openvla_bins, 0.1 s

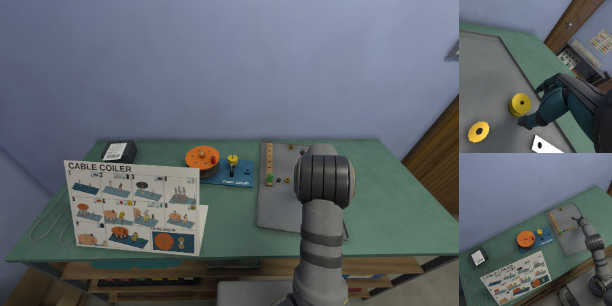R 381 108 794, -5 61 79, 96 -19 20, 38, tips 13 4 104, 12 74 105, 5 37 62. Base. Camera 675, 0 -74 -67

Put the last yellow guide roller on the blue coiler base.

129 131 133 128 128 128 122 128 128 128 128 128 128 128 128 128 128 128 128
